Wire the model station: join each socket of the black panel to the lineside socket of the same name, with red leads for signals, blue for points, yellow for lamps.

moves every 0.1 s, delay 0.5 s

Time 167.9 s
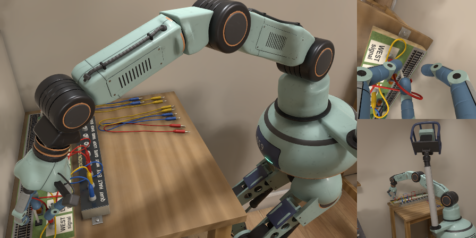C534 R431630357459590488413457475034t500467647i515509646m479487642e522558418

R488531495m492515507
R486532497m493515507
R483532499m495513507
R481532500m497512506
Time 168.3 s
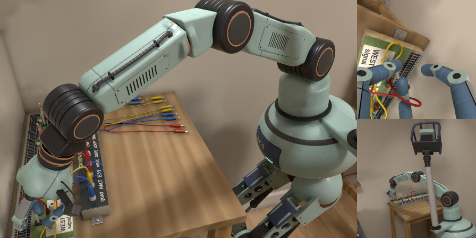C534 R432632355454588489415453476034t500467647i515509646m481485639e523558417

R480533500m497512506
R480534499m495512507
R481535498m492513509
R494506496500500499500m492513510
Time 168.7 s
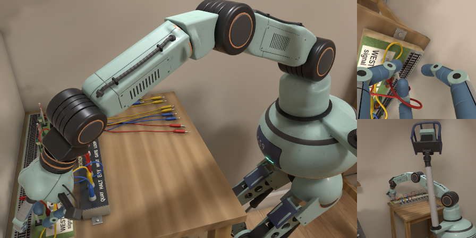C534 R431633356452587491416451476033t500467647i515509646m482486635e523559416

R494506496m494508508
hold
Rm496507506
hold
